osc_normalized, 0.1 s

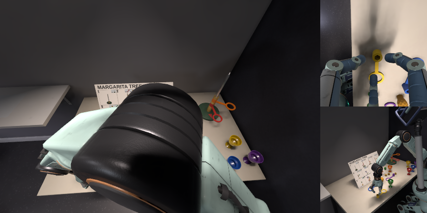R 157 475 77, 0 0 -100, 92 -39 0, 47, tips 0 -27 147, 30 17 146, -29 17 147. Base. Camera 56 205 666, 62 -4 -79, -6 -100 0

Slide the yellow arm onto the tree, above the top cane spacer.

[0.000, 0.001, -0.022, 0.000, 0.000, 0.000, 0.34, 0.000, 0.000, 0.000, 0.000, 0.000, 0.000, 0.000, 0.000, 0.000, 0.000, 0.000, 0.000]
